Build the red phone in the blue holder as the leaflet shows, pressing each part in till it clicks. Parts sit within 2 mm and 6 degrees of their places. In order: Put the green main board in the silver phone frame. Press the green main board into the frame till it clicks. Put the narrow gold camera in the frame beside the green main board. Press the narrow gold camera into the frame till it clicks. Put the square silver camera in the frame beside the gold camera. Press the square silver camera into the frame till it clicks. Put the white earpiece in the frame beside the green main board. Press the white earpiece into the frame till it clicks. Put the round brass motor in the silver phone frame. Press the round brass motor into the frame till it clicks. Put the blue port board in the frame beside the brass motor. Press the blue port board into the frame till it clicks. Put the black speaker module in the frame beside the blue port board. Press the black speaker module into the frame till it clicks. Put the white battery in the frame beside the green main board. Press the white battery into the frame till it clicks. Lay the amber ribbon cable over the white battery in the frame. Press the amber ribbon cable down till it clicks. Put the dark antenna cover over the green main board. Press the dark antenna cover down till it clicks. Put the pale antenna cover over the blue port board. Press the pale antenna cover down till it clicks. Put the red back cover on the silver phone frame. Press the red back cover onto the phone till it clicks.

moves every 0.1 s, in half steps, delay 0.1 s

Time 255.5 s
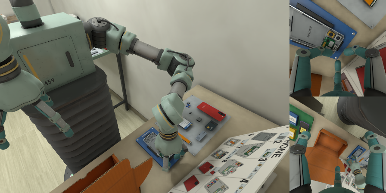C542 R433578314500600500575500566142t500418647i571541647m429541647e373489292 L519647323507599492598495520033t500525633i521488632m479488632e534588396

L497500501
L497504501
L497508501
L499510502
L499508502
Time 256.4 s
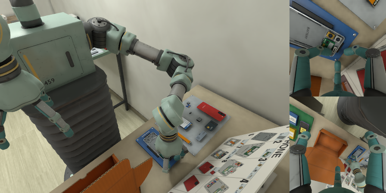C542 R433578314500600500575500566142t500418647i571541647m429541647e373489292 L519649323507599492598495520035t500525633i522487632m478487632e534589396

hold
L497492501
L495480504
L494476506
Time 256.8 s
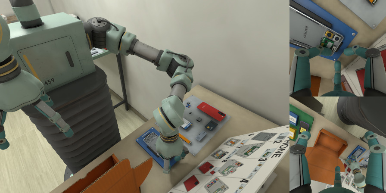C542 R433578314500600500575500566142t500418647i571541647m429541647e373489292 L519649323507599492598495520035t500525633i522487632m478487632e534589395

L497480505
hold
hold
L497496501
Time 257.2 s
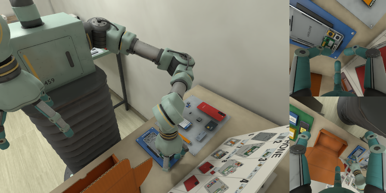C542 R433578314500600500575500566142t500418647i571541647m429541647e373489292 L519646323507599492598495520035t500525633i522487632m478487632e535588396

hold
L497494501t500504500i503498500m497498500
L499484502503500499500t500509503i510494506m490494506
L500474504504500500500t500513510i517491514m484491514
L500470516511500501500t500514513
L503474531515500501500m492496507
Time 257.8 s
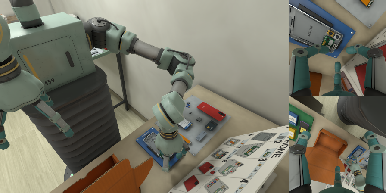C542 R433578314500600500575500566142t500418647i571541647m429541647e373489292 L519644323507599493598494520062t500537640i535480643m465480643e535585395

L506484547521500503500
L510492558525500504500
L510496560525498504500
L508498557523498504500t500502499
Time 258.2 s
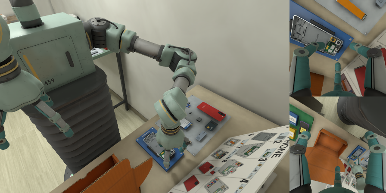C542 R433578314500600500575500566142t500418647i571541647m429541647e373489292 L520642330506600503598493519073t500543647i539478646m461478646e536582396

L504498539t500502500
Lt500501500
hold
hold
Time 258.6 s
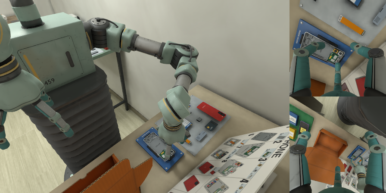C542 R433578314500600500575500566142t500418647i571541647m429541647e373489292 L521642337504599513598493519075t500545647i539478646m461478646e537580398

hold
L497502489496500500500t500493494i493504492m507504492
L493506476489500499500t500489490i489506488m510506488
L491512463483500498500t500488488i489506488m511506488
L488514459480502496500t500490492i490505493m510505493
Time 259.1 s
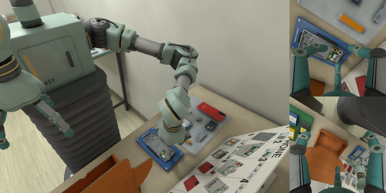C542 R433578314500600500575500566142t500418647i571541647m429541647e373489292 L521643334505600509598494520051t500534637i529484636m471484635e537581397

L489514458480502496500i497501497m503502497
L489514458479502497500t500496498i497502499m503502499
L490512460480500498500t500497499i497502500m503502500
L491512466483500498500t500500501i488507494m511506494
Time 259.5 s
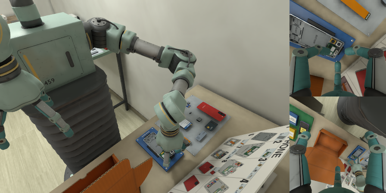C542 R433578314500600500575500566142t500418647i571541647m429541647e373489292 L519646327506600497598494520038t500527632i524487633m476487633e535586396

L494506478488500498500t500506502i499501500m502501500
Lt500496498i497502499m503502499
L496498498t500497499i504497503m496498503
hold
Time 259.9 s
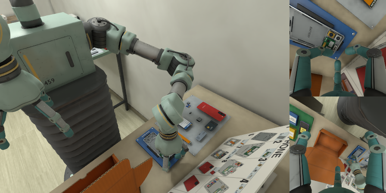C542 R433578314500600500575500566142t500418647i571541647m429541647e373489292 L519647323507599492598495520031t500525632i519489631m481489631e534588396

Li503498501
hold
L499500502
L499504502
L499508502
